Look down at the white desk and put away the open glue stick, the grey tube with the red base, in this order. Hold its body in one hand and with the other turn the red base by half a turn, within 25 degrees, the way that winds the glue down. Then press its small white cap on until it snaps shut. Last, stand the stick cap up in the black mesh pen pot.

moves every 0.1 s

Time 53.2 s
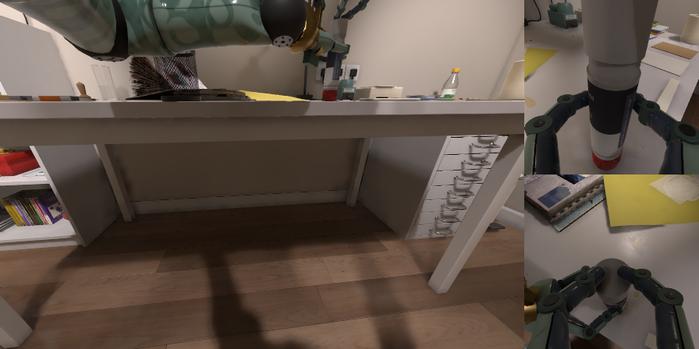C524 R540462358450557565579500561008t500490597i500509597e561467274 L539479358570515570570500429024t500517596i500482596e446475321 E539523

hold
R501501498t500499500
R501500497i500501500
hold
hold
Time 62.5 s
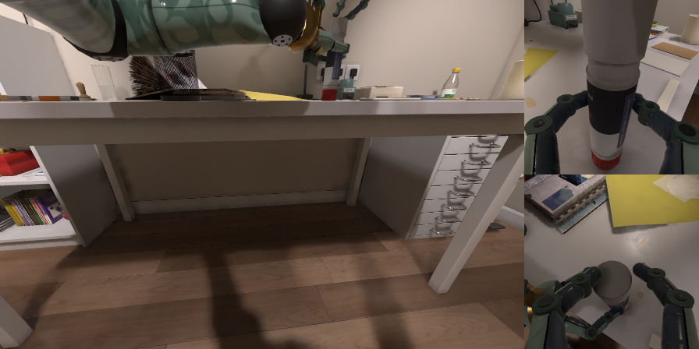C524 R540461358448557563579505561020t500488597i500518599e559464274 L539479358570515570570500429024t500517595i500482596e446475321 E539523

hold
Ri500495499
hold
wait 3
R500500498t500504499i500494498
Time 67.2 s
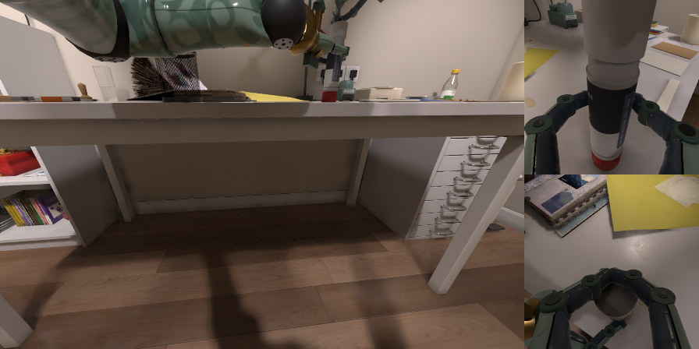C523 R538463361447556564578503562000t500496593i500501594e556461275 L539479359570515569570500429024t500517596i500482596e446476322 E539523

R502505498i500474478
R502502497i500475479
R501499496t500517489i500476480
R501497496501501498500t500516490i500477482
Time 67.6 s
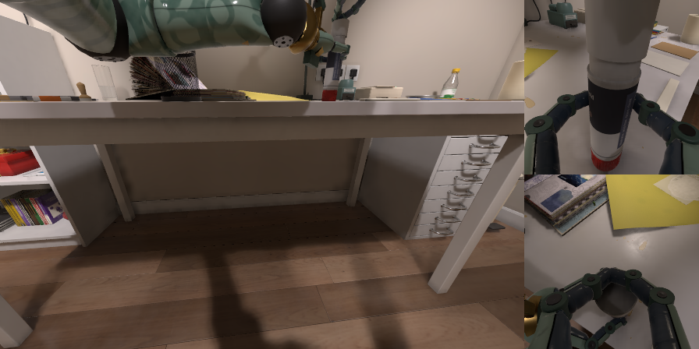C524 R538462360448557563579504562000t500496594i500501594e556462274 L539479358570515569570500429024t500518596i500482596e446475322 E539523

R501495495t500497502i500505502
R502495494502500498500
Ri500504502
R500499496i500502501
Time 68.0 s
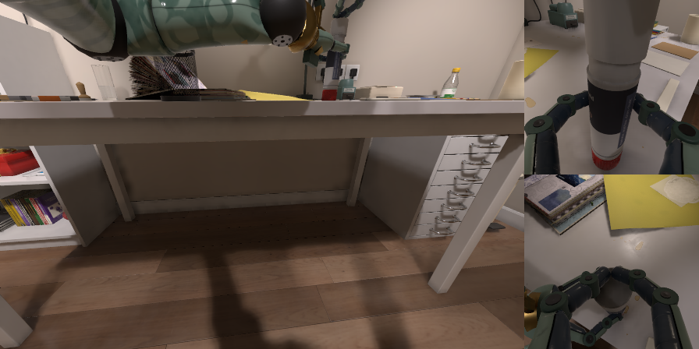C524 R539461359449557565579501561001t500494596i500505596e558464274 L539479358570515570570500429024t500517596i500482596e446475321 E539523

hold
hold
R501499496t500491500i500509500
R502498495t500479500i500521500
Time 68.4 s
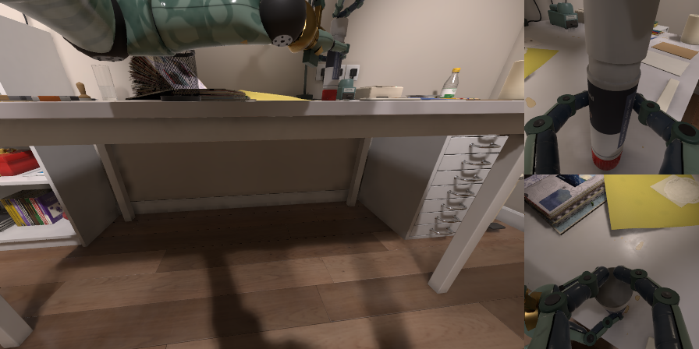C524 R539461359449557565579501561005t500491596i500508596e559464274 L539479358570515570570500429024t500517596i500482596e446475321 E539523

R503498494502500501500t500480500i500521500
R502498494504500503500
R501498495
R500499497502500501500
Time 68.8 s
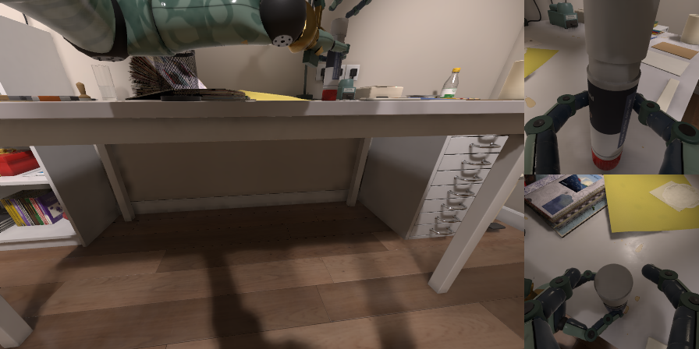C524 R540460358448553567579500561043t500472596i500527597e562468274 L539479358570515570570500429024t500517596i500482596e446475321 E539523

hold
hold
hold
hold
R500499497
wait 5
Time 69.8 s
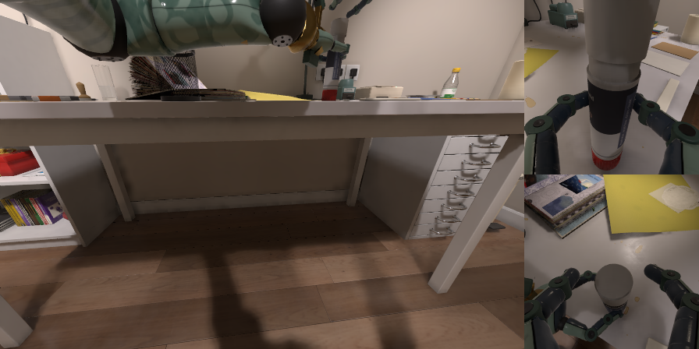C524 R540460357448553567579500561046t500471596i500528596e562469274 L539479358570515570570500429024t500517596i500482596e446475321 E539523

R500499499
hold
hold
hold
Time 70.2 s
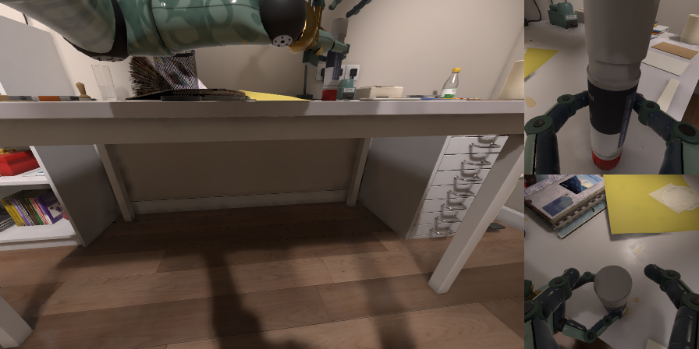C524 R540460358448553567579500561046t500471596i500528596e562468274 L539479358570515570570500429024t500517596i500482596e446475321 E539523

R500506498
R500512497
R500513497
R499511497
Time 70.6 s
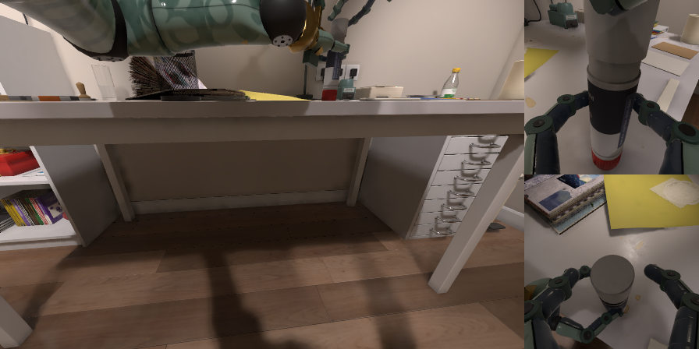C524 R540464358448553567579500561046t500471596i500528596e563472274 L539479358570515570570500429024t500517596i500482596e446475321 E539523

R499506498
R500502498
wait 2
Rt500506500i500494500
Rt500505500i500493500
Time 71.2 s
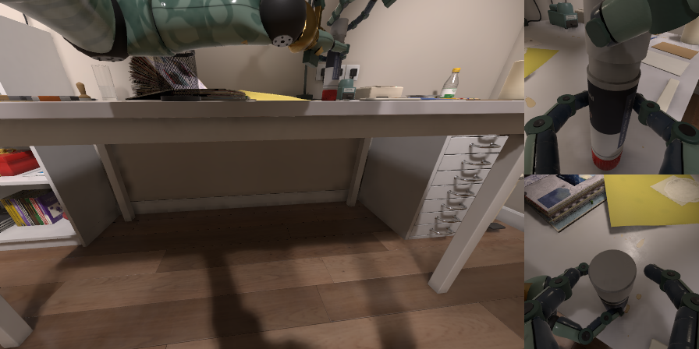C524 R540465358448553567579500561044t500473596i500527597e563474274 L539479358570515570570500429024t500517596i500482596e446475321 E539523

Rt500520495i500471491
Rt500505500i500495500
Rt500504499i500494499
Rt500522492i500471486
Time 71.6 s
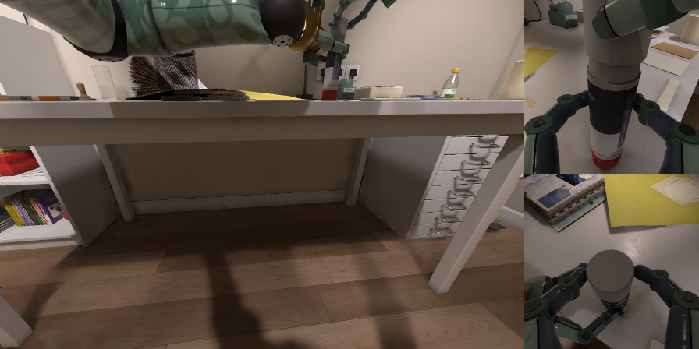C524 R540465358448553567579500561031t500478596i500520596e563474274 L539479358570515570570500429024t500517596i500482596e446475321 E539523

Rt500535478i500457463
Rt500538471i500457453
Rt500536473i500457455
Rt500535475i500456456
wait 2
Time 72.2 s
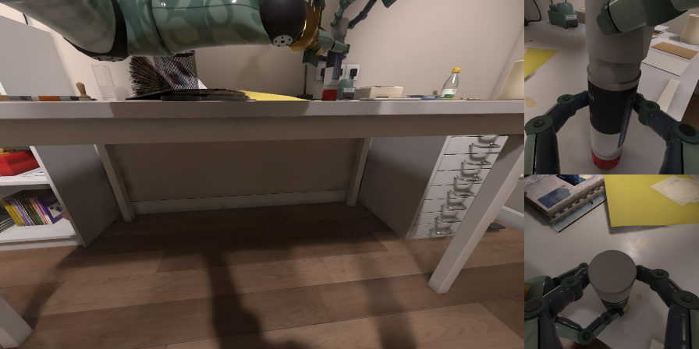C524 R539465358448553567579500561027t500482595i500519596e563474274 L539479358570515570570500429024t500518596i500482596e446475321 E539523

R500495498
R500492498t500535474i500456454
R499494497
R499497497i500456452
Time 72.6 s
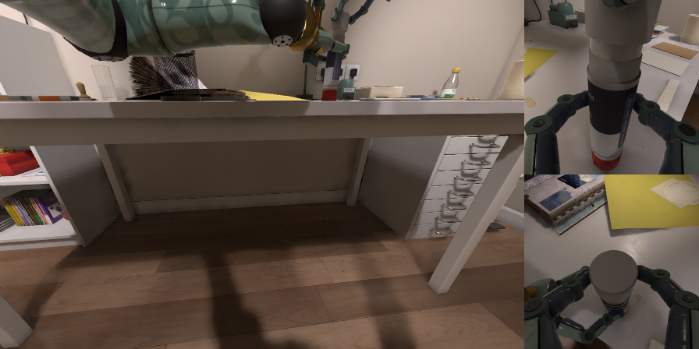C524 R539463358448553567579500561027t500483594i500520596e563473274 L539479358570515570570500429024t500518596i500482596e446475321 E539523

hold
Ri500455451
hold
R500499498499500498500
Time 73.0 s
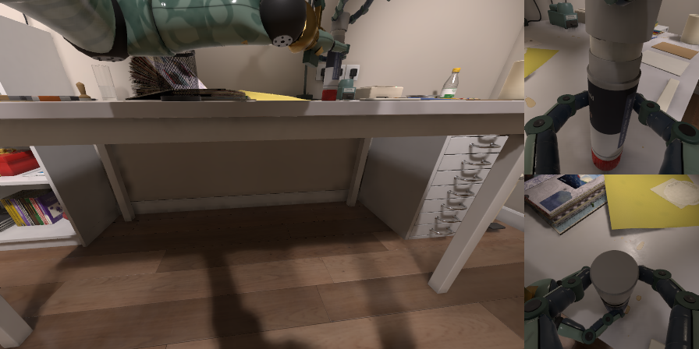C524 R539463358448553567579500561027t500483594i500521595e563472274 L539479358570515570570500429024t500518596i500482596e446475321 E539523

R499499498498500496500
hold
R500499498
hold
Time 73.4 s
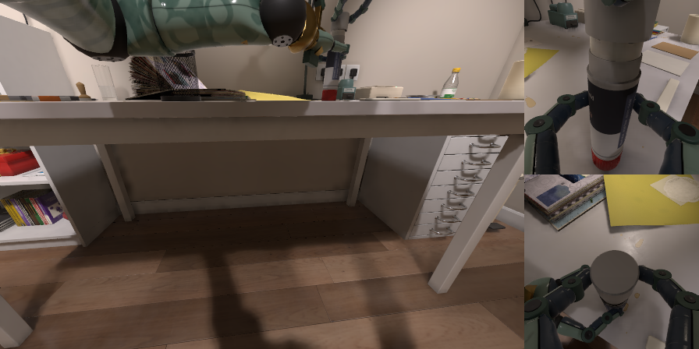C524 R539463358450556566579498561027t500483594i500521595e562470274 L539479358570515570570500429024t500518596i500482596e446475321 E539523

hold
R500499498
R499499498
hold
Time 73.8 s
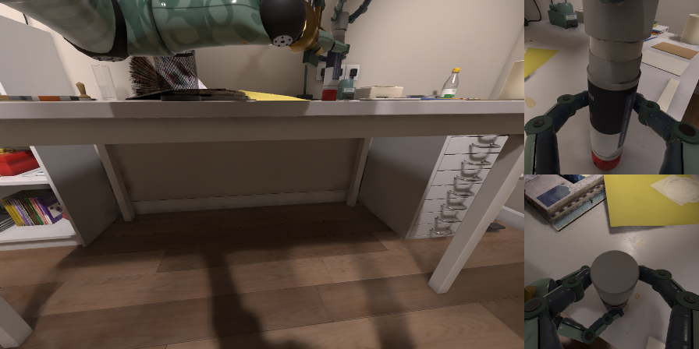C524 R539463358450556566579498561027t500483594i500521595e562470274 L539479358570515570570500429024t500518596i500482596e446475321 E539523

hold
hold
R500512498
R500522498
R500514499
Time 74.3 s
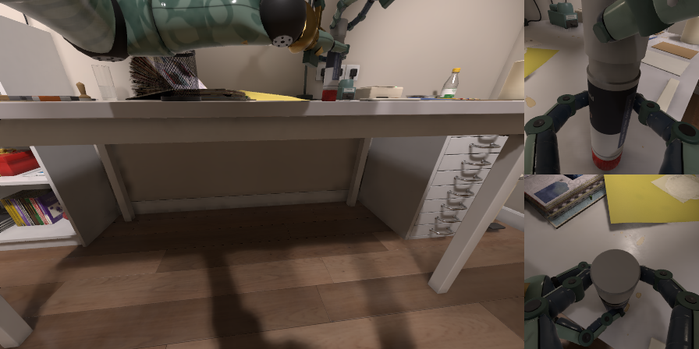C524 R539467358450555567579498561027t500484593i500522595e563474274 L539479358570515570570500429024t500518596i500482596e446475321 E539523

R501506500t500533475i500454455
hold
R500502500499500500500
hold
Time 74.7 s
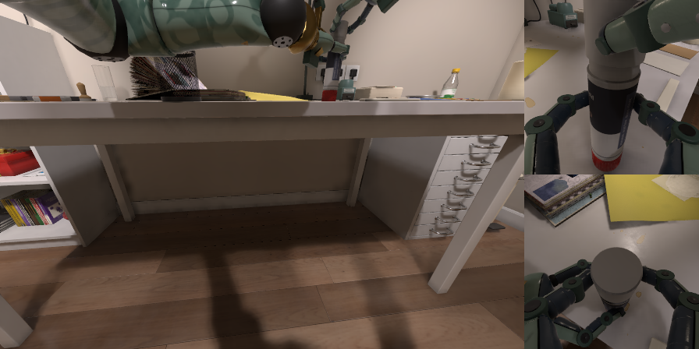C524 R539468358450556566579498562027t500484593i500522594e562474274 L539479358570515569570500429024t500518596i500482596e446476322 E539523

hold
R500500499t500527483i500456468
R500498498t500511496i500474491
Rt500499500i500501500
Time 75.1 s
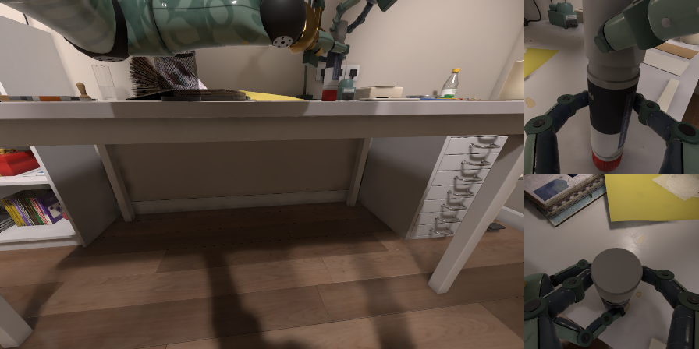C524 R539467358450556566579498562027t500484593i500522595e562473274 L539479358570515569570500429024t500518596i500482596e446475321 E539523

Rt500497500i500503500
Rt500497500i500505500
Ri500503500
Ri500501500
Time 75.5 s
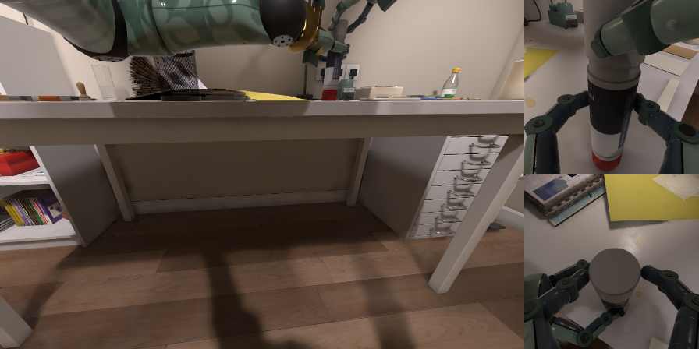C524 R539467358450556566579499561036t500479593i500526595e562473274 L539479358570515570570500429024t500518596i500483596e446475321 E539523

hold
Rt500496502i500500501
Rt500495502i500501501
Rt500495502i500501501
R500495498t500497501i500501501
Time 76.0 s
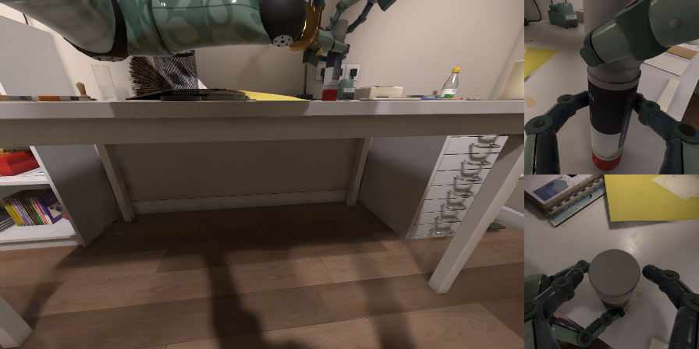C524 R539467358450556566579499561042t500474596i500527596e562473274 L539479358570515570570500429024t500518596i500483596e446475321 E539523

R501487498499500501500t500498501
R502483498498500502500
R502486497497500502500t500499500
R501491497497500502500
